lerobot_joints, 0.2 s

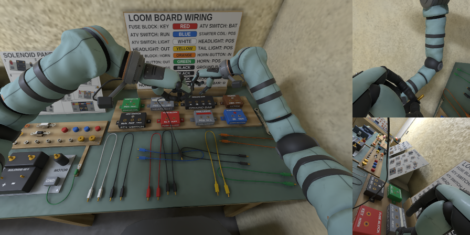R joints 55 32 -12 83 108 -95 2, 570 -112 201, 2 32 -95, 44 85 30, 12, tips 13 22 104, 13 56 105, 5 37 63. L joints 73 47 -39 118 117 -63 -12, 388 -32 315, 22 -46 -86, 27 88 -40, 1, tips 14 -29 91, 16 -47 93, 5 -38 53. Torso joints 278. Base. Head -3 43. Camera 123 -5 545, 67 -4 -74, -5 -100 0
{"right_j1.pos": 54.7, "right_j2.pos": 31.6, "right_j3.pos": -12.1, "right_j4.pos": 83.1, "right_j5.pos": 107.6, "right_j6.pos": -95.4, "right_j7.pos": 1.5, "right_grip.pos": 15, "right_thumb_x.pos": 12.8, "right_thumb_y.pos": 21.7, "right_thumb_z.pos": 104.3, "right_index_x.pos": 13.0, "right_index_y.pos": 56.0, "right_index_z.pos": 105.1, "right_middle_x.pos": 5.0, "right_middle_y.pos": 36.6, "right_middle_z.pos": 62.5, "left_j1.pos": 72.7, "left_j2.pos": 46.9, "left_j3.pos": -38.9, "left_j4.pos": 117.5, "left_j5.pos": 117.0, "left_j6.pos": -62.8, "left_j7.pos": -11.6, "left_grip.pos": 1, "left_thumb_x.pos": 14.5, "left_thumb_y.pos": -28.6, "left_thumb_z.pos": 91.2, "left_index_x.pos": 15.7, "left_index_y.pos": -46.7, "left_index_z.pos": 92.5, "left_middle_x.pos": 5.3, "left_middle_y.pos": -37.7, "left_middle_z.pos": 52.6, "t1.pos": 278.5, "forward.pos": 0.0, "left.pos": 0.0, "turn_left.pos": 0.0, "pan.pos": -3.0, "tilt.pos": 42.9}

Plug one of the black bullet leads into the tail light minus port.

{"right_j1.pos": 57.2, "right_j2.pos": 31.1, "right_j3.pos": -15.4, "right_j4.pos": 79.9, "right_j5.pos": 115.9, "right_j6.pos": -100.0, "right_j7.pos": 5.5, "right_grip.pos": 15, "right_thumb_x.pos": 12.9, "right_thumb_y.pos": 21.6, "right_thumb_z.pos": 104.4, "right_index_x.pos": 12.8, "right_index_y.pos": 56.4, "right_index_z.pos": 105.2, "right_middle_x.pos": 5.0, "right_middle_y.pos": 35.8, "right_middle_z.pos": 62.5, "left_j1.pos": 68.4, "left_j2.pos": 46.5, "left_j3.pos": -41.5, "left_j4.pos": 117.8, "left_j5.pos": 112.3, "left_j6.pos": -64.1, "left_j7.pos": -18.0, "left_grip.pos": 0, "left_thumb_x.pos": 16.6, "left_thumb_y.pos": -48.2, "left_thumb_z.pos": 77.3, "left_index_x.pos": 19.6, "left_index_y.pos": -27.6, "left_index_z.pos": 77.4, "left_middle_x.pos": 5.3, "left_middle_y.pos": -37.7, "left_middle_z.pos": 53.0, "t1.pos": 278.5, "forward.pos": 0.2, "left.pos": 0.0, "turn_left.pos": 0.0, "pan.pos": -3.0, "tilt.pos": 42.8}
